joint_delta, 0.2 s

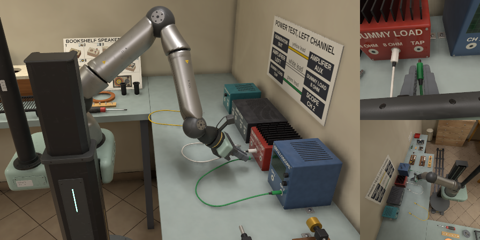R joints 71 49 -43 125 -37 -53 -137, -77 -562 57, 3 -80 -60, -100 -3 0, 11. Torso joints 504. Camera -948 -229 681, 88 -11 -47, -13 -99 0

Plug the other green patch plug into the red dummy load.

R492513506478524523512489
